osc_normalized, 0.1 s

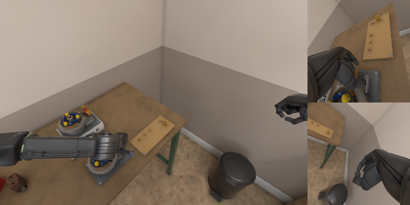R 420 -429 291, 0 0 -100, 95 31 0, 0, tips 15 32 90, 16 47 92, 5 37 62, -8 34 55, -18 33 50. L 461 113 68, -1 0 -100, -99 12 1, 11, tips 14 -23 90, 14 -57 92, 6 -36 63, -8 -34 55, -18 -33 50. Base. Camera 136 -5 641, 73 -2 -68, -3 -100 0

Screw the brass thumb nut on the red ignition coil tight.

[0.001, 0.002, 0.001, 0.000, 0.000, 0.000, 1.00, 0.000, 0.000, 0.000, 0.000, 0.000, 0.000, 0.000, 0.000, 0.000, 0.000, 0.000, 0.000, 0.000, 0.000, 0.000, 0.020, 0.083, 0.000, 0.000, 0.000, 0.000, 0.72, 0.000, 0.000, 0.000, 0.000, 0.000, 0.000, 0.000, 0.000, 0.000, 0.000, 0.000, 0.000, 0.000, 0.000, 0.000, 0.000, 0.000, 0.000]
